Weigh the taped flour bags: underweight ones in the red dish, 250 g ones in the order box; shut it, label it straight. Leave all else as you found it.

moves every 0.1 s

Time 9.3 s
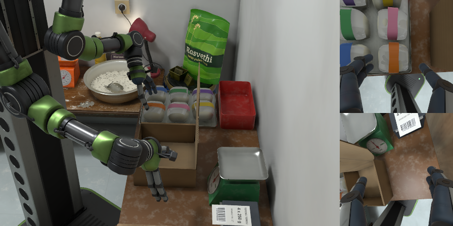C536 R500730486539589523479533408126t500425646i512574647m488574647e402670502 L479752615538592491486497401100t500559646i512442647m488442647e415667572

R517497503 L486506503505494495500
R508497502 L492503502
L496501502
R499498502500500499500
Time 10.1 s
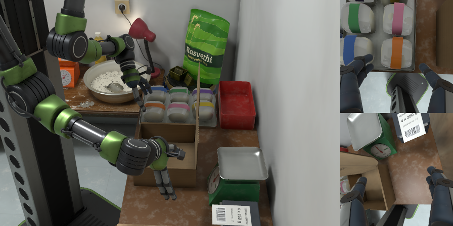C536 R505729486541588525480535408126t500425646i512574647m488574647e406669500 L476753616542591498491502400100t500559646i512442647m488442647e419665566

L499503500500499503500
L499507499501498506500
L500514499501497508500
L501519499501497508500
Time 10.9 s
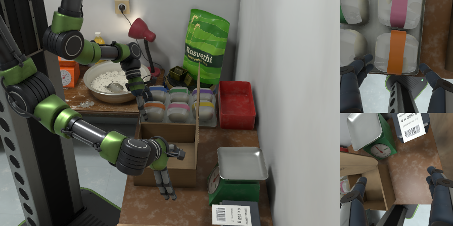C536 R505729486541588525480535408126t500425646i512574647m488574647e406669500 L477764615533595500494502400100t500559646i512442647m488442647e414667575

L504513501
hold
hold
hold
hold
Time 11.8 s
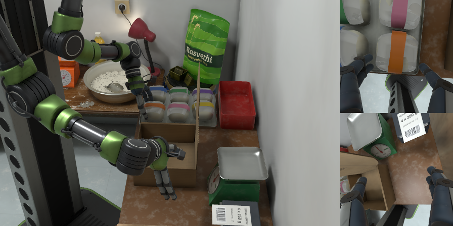C536 R505729487541588525480535408126t500425646i512574647m488574647e406669500 L476761615533594499494501400100t500559646i512442647m488442647e414667574

L488467500
L490473500
L494483501
L496492501
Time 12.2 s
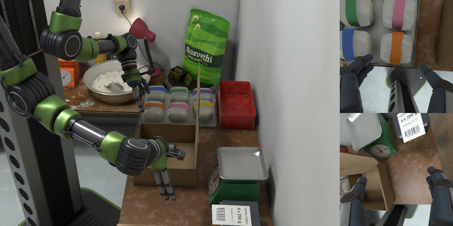C536 R504729486541588525480535408126t500425646i512574647m488574647e406669500 L474753615533594499494502400100t500559646i512442647m488442647e414664568

hold
hold
hold
L503509501
L507519501
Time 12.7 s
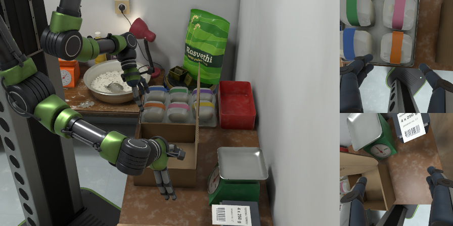C536 R505729486541588525480535408126t500425646i512574647m488574647e406669500 L473753615533595499494501400100t500559646i512442647m488442647e414664567

L510528501
L510531501500501500500
L510529501
L508525500
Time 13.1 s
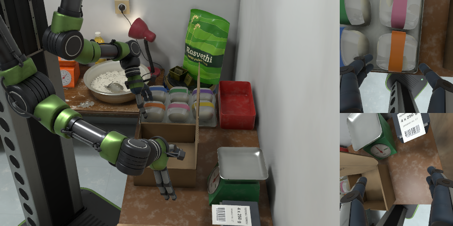C536 R504729486541588525480535408126t500425646i512574647m488574647e406669500 L477762615533595499493502400100t500559646i512442647m488442647e414667574

L506517500
L502509500
hold
hold
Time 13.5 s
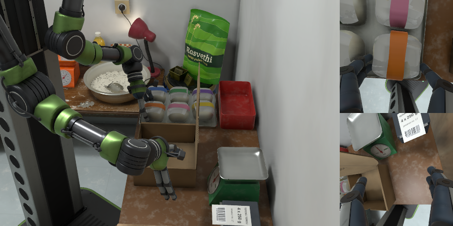C536 R505729486541588525480535408126t500425646i512574647m488574647e406669500 L479766615533595499493502400100t500559646i512442647m488442647e414668577

hold
L496491501
L493482501
L490472501
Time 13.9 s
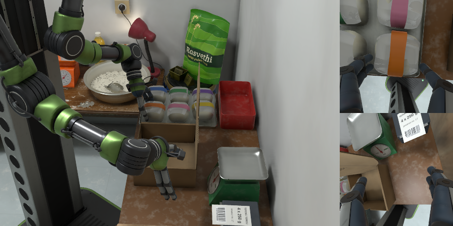C536 R505729487541588525480535408126t500425646i512574647m488574647e406669500 L477763616533595499493502400100t500559646i512442647m488442647e414668576

L488466500
L488468500
L490473500
L494483501
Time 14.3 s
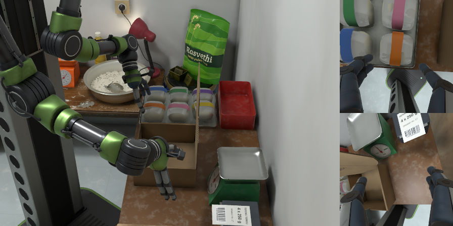C536 R504729486541588525480535408126t500425646i512574647m488574647e406669500 L474753615533594499493502400100t500559646i512442647m488442647e414665569

hold
L498497501
hold
L499500501
hold
L502501501500500498500
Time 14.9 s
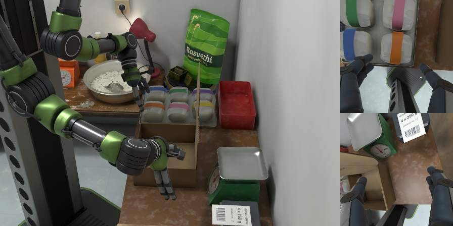C536 R505729486541588525480535408126t500425646i512574647m488574647e406669500 L474752615533595499493502400100t500559646i512442647m488442647e414664568

L507502500500501494500
L512507500499501492500
L516515500499501492500
L517523500499501494500
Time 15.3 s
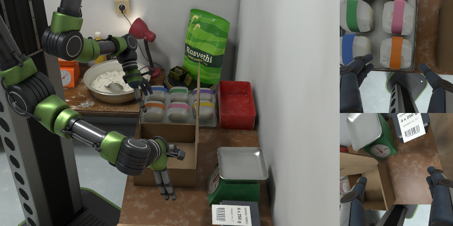C536 R504729486541588525480535408126t500425646i512574647m488574647e406669500 L477754615539592499492502400100t500559646i512442647m488442647e415665569

L516528500500501496500
L514529500
L512527500
L509521500
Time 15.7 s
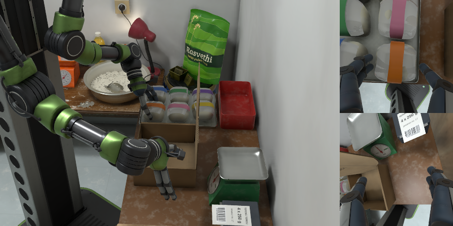C536 R505729486541588525480535408126t500425646i512574647m488574647e406669500 L482763615542591498492502400100t500559646i512442647m488442647e415668576

hold
L502505500
hold
hold
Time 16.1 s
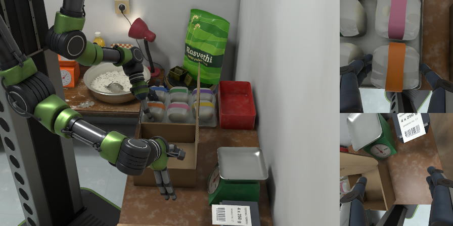C536 R505729486541588525480535408126t500425646i512574647m488574647e406669500 L484766615542591498492502400100t500559646i512442647m488442647e415669578

hold
Lt500492500i500508500m500508500
Lt500488500i500512500m500512500
Lt500488500i500512500m500512500
Lt500488500i500512500m500512500
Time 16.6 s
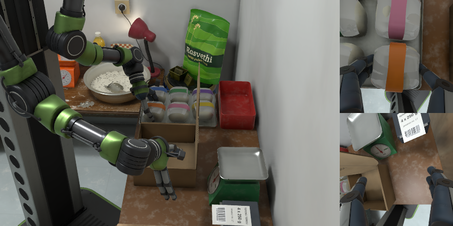C536 R505729486541588525480535408126t500425646i512574647m488574647e406669500 L484766615542591498492502400083t500551645i512449647m488451647e415669578

Lt500499500i500512500m500512500
Lt500501500i500500501m500512500
Li500498500m500512500
Li500500499m500502500
Lt500494501i500504500m500502500
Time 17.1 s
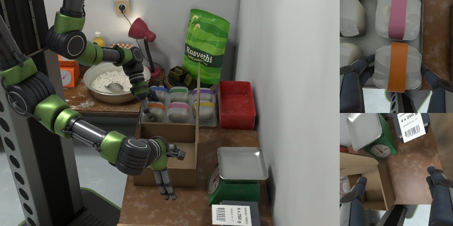C536 R505729486541588525480535408126t500425646i512574647m488574647e406669500 L484766615542591498492502400083t500553645i512451647m488456647e415669578

Lt500490501i500507500m500505500
Lt500488500i500509500m500508499
Lt500489500
L499494501m500508499
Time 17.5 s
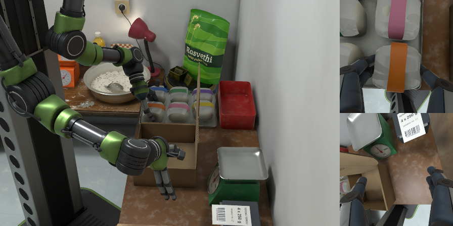C536 R505729486541588525480535408126t500425646i512574647m488574647e406669500 L484766615542591498492502400076t500549646i512453647m488457647e415669578

L499482501t500490500i500509500m500509500
L502466501t500490500
L507451502499501500500i500509500
L518442503498503501500t500490499m500508499
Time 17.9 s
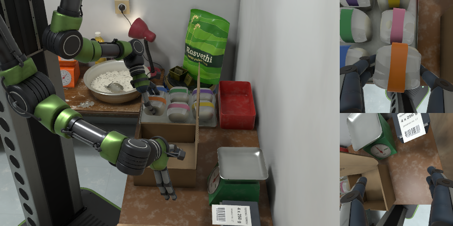C536 R505729486541588525480535408126t500425646i512574647m488574647e406669500 L485756615542591498491502400073t500547646i512455647m488458647e412667576

L531442503498506501500m500508499
L545449503498508502500i500509499m500509499
L556459503497510502500t500490499
L564467502497511502500t500490500m500509499
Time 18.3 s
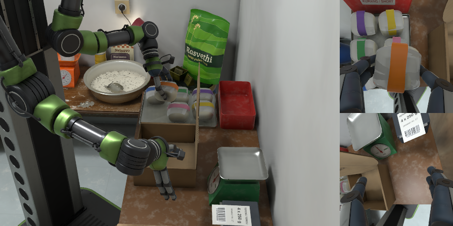C536 R504729486541588525480535408126t500425646i512574647m488574647e406669500 L499740616539592492483499402071t500546645i512456647m488459647e411670586

L567471501497511502500i500509500m500510499
L568472499498511501500t500490500
L567472498499510501500
L566471496499510500500i500509499
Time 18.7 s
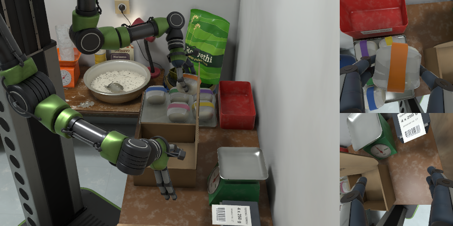C536 R505729487541588525480535408126t500425646i512574647m488574647e406669500 L521732616536592486471497404070t500545645i512457647m488460647e426676601

L565470493500509500500
L564470488501509500500
L561471479502510500500
L555474467502510500500t500490499
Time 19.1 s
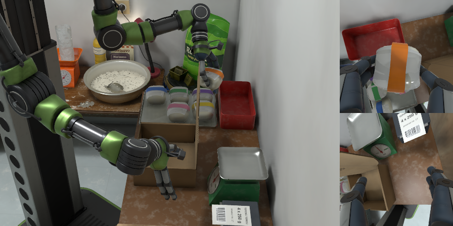C536 R505729487541588525480535408126t500425646i512574647m488574647e406669500 L542723612534593484461498408069t500545645i512457647m488460647e446677610

L545478454502511500500
L533484443502510500500
L520489435502510501500i500509499m500510499
L511492430502509501500t500490499
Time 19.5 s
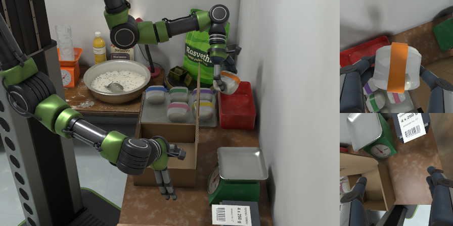C536 R505729487541588525480535408126t500425646i512574647m488574647e406669500 L554718594531594483451500413068t500545645i512458647m488460647e458675610

L506494428502509501500
L504495428502509501500t500490500
L503496428502509501500
L503497428502509501500t500490500
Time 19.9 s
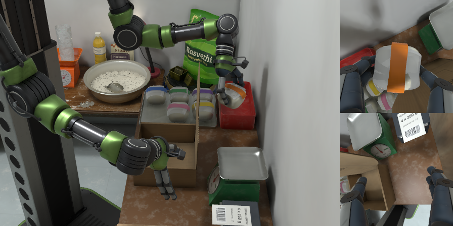C536 R505729487541588525480535408126t500425646i512574647m488574647e406669500 L556717570527595483443502418068t500545645i512458646m488461647e464674606

L503497427502509501500
L503498427502509501500
L503498427502509501500
L503500428501509502500
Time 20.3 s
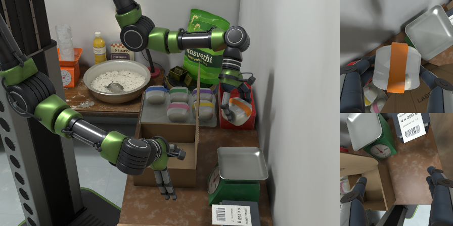C536 R505729487541588525480535408126t500425646i512574647m488574647e406669501 L557718547524596483435503424068t500544645i512458646m488461647e472671598

L503502428500509502500
L503505429499509502500
L502507429498509501500
L502513434498509501500
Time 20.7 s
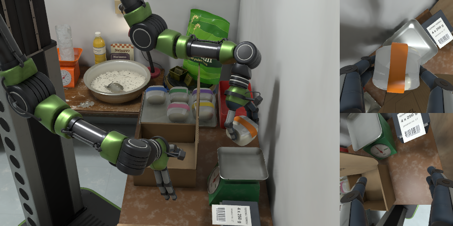C536 R505729486541588525480535408126t500425646i512574647m488574647e405669501 L559720524520596481428502431067t500544645i512458646m488461647e482665587

L502521442498508500500
L501529456498506500500
L500534471498504500500
L499535485
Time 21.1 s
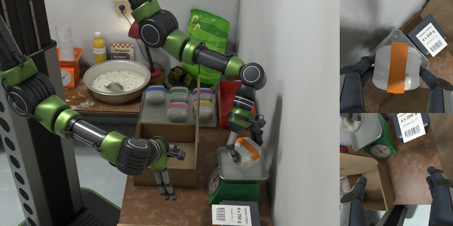C536 R505729486541588525480535408126t500425646i512574647m488574647e405669501 L560730509518596478423500436067t500544645i512458646m488461647e490656577

L499532495
L499523499
L498513501
hold
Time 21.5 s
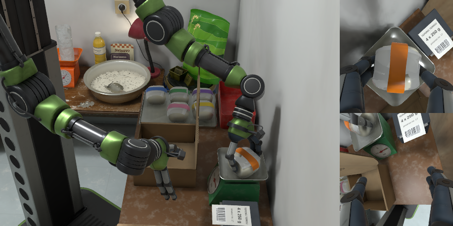C536 R505729487541588525480535408126t500425646i512574647m488574647e405669501 L560737508518596477423500437067t500544645i512458646m488461647e494652574

hold
hold
hold
Li500507500m500508499
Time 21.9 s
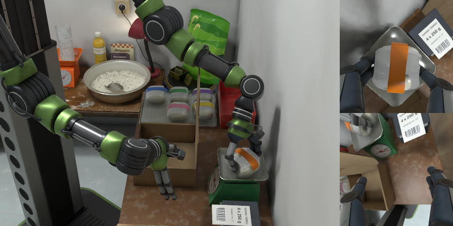C536 R505729487541588525480535408126t500425646i512574647m488574647e405669501 L560738508518596477423500436067t500544645i512459646m488461647e494652574

Lt500499501i500499501m500500501
Lt500511501i500487501m500486501
Lt500517500i500482500m500479500
Lt500517499i500482499m500480499
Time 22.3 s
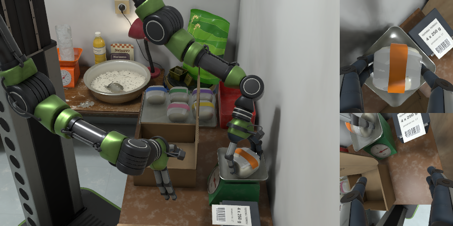C536 R505729486541588525480535408126t500425646i512574647m488574647e405669501 L560738508518596477423500437093t500556646i512445647m488446648e494652574

Lt500510499i500490499m500488499
Lm500496499
hold
hold
Lt500499500
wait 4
L499498500
hold
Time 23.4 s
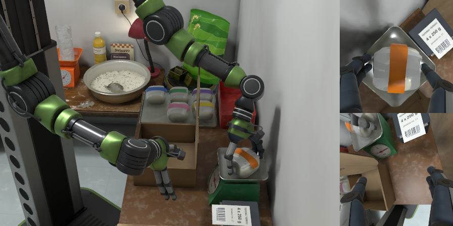C536 R505729486541588525480535408126t500425646i512574647m488574647e405669501 L560738508518596477423500437105t500562645i512439646m488439646e494652574

hold
L498498500
hold
hold
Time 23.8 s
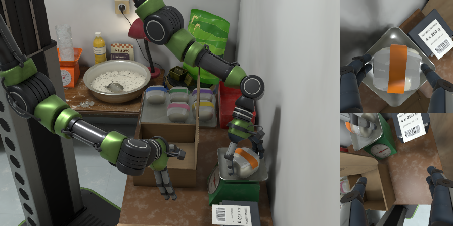C536 R505729486541588525480535408126t500425646i512574647m488574647e405669501 L560737508518596477423500436105t500562645i512439646m488439646e495652574

Lt500498500i500502500m500502500
Lt500490500i500510500m500510500
Lt500488500i500512500m500512500
Lt500488500i500512500m500512500
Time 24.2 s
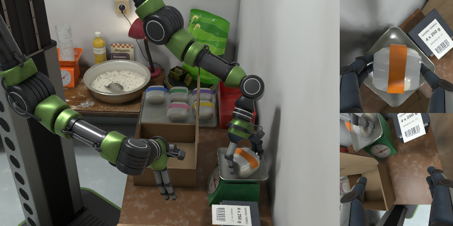C536 R505729486541588525480535408126t500425646i512574647m488574647e405669501 L560737508518596477423500437087t500552645i512448646m488448646e494652574

Lt500488500i500512500m500512500
Lt500488500i500512500m500512500
Lt500488500i500512500m500512500
Lt500492500i500512500m500512500
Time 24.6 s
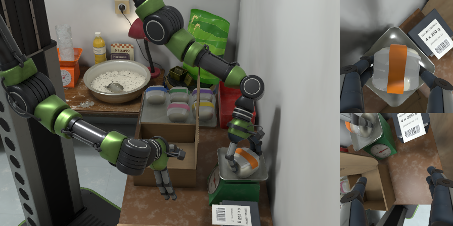C536 R505729486541588525480535408126t500425646i512574647m488574647e405669501 L560737508518596477423500436069t500544646i512457647m488458647e494652574

Lt500499500i500501500m500503500
Lt500495500i500503500m500503500
Lt500491499i500506499m500506499
Lt500487498i500509499m500508499
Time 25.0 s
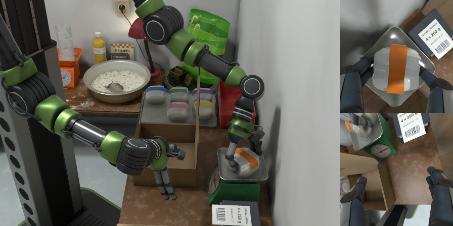C536 R505729487541588525480535408126t500425646i512574647m488574647e405669501 L560737508518596477423500436069t500544645i512457647m488459647e494652574

hold
L498490501t500489499m500508499
L498478501i500509499m500509499
L497463508501499499500
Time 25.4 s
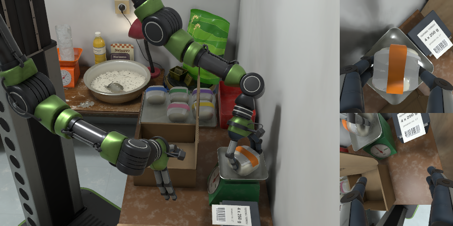C536 R505729486541588525480535408126t500425646i512574647m488574647e405669501 L560734508518596477423500437066t500541645i512458646m488459646e493653575

L496451519501498499500t500490499
L493452537500496499500i500509500
L491462554500494500500
L490475566499492500500
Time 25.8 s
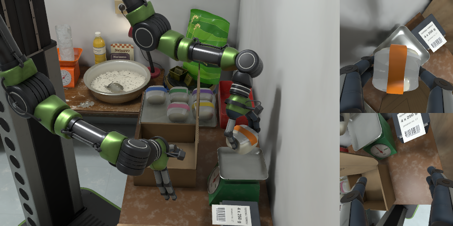C536 R505729486541588525480535408126t500425646i512574647m488574647e405669501 L558721520520596479426501433065t500541645i512458647m488460646e485662583

L490484572499491500500
L490489574498491499500
L490491574498491499500
L490492573497491499500
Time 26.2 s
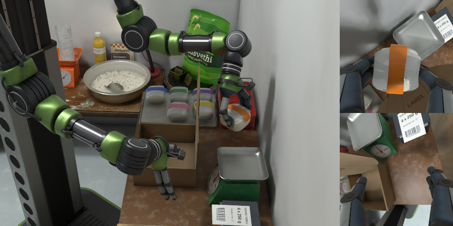C536 R505729487541588525480535408126t500425646i512574647m488574647e405669501 L555717543523595478433499426065t500541645i512459647m488460646e473670596

L490492573497490499500
L490492574497490499500
L490492574497490498500
L490492574497489498500
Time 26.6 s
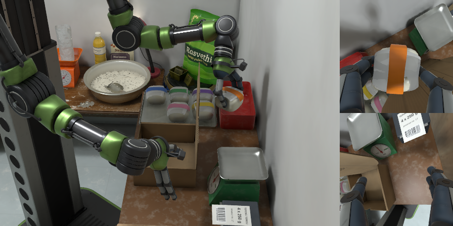C536 R505729487541588525480535408126t500425646i512574647m488574647e406669500 L552715567527594477441497419065t500541645i512459647m488460646e463674604

L490493573497489498500
L490493573498488498500
L489494573498488498500
L483497571498487498500
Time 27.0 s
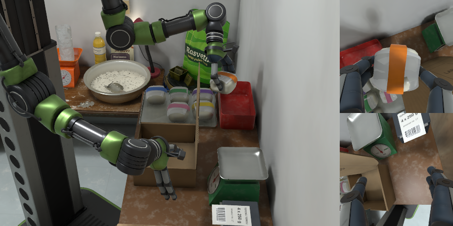C536 R505729487541588525480535408126t500425646i512574647m488574647e406669500 L549713591532592478452495412065t500541645i512459647m488460646e456676609

L474500568498487498500
L461506558499487498500
L449511547501488499500
L440516530502491500500
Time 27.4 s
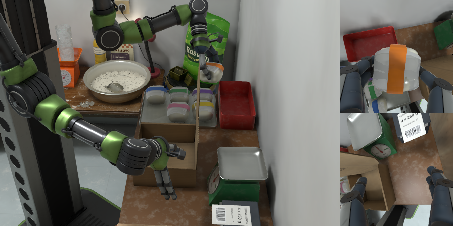C536 R505729487541588525480535408126t500425646i512574647m488574647e406669500 L537715609537591481465495406065t500541645i512459647m488460646e444677609

L434520515503495502500
L435522495503500505500
L439521477503505508500
L450516459502511509500
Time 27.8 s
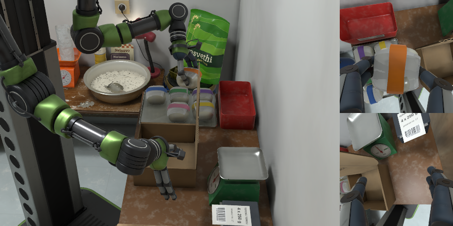C536 R505729487541588525480535408126t500425646i512574647m488574647e406669500 L517722607532593484465496406065t500541645i512459647m488460646e427676603

L461511447501517510500
L471507438501519508500
L479504432501518505500
L484503429502513501500
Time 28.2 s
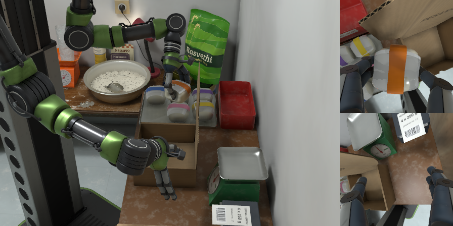C536 R505729486541588525480535408126t500425646i512574647m488574647e406669500 L508725587521596481448494415065t500541645i512459647m488460646e420675606

L487503427502507497500
L489506426502499495500
L489509426501492494500
L490512430498485494500
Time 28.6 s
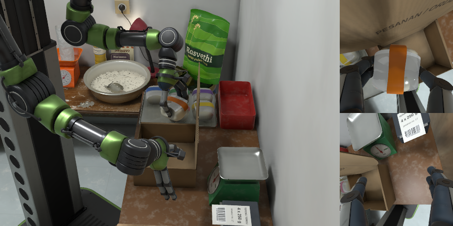C536 R505729486541588525480535408126t500425646i512574647m488574647e406669500 L505728564525596485449500414065t500541645i512459647m488460646e418674614

L490514435495480494500
L492515442492478495500
L493515449491476495500
L497521454489476496500
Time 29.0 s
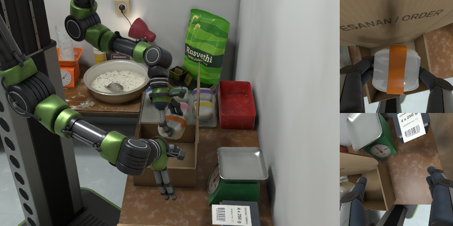C536 R505729486541588525480535408126t500425646i512574647m488574647e406669500 L503733546534593487471497404065t500541645i512459647m488460646e420674622

L501528458488477496500
L508538467489480496500
L514546478490483497500
L517549488493488498500
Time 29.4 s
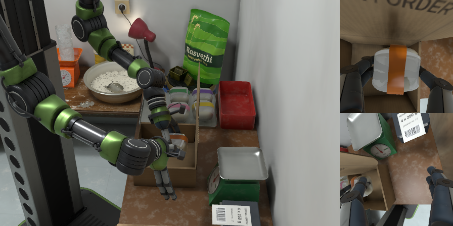C536 R505729486541588525480535408126t500425646i512574647m488574647e406669500 L506746535540590485492487401065t500541645i512459647m488460646e426675622

L516548494
L513542498
L508537500
L504531501
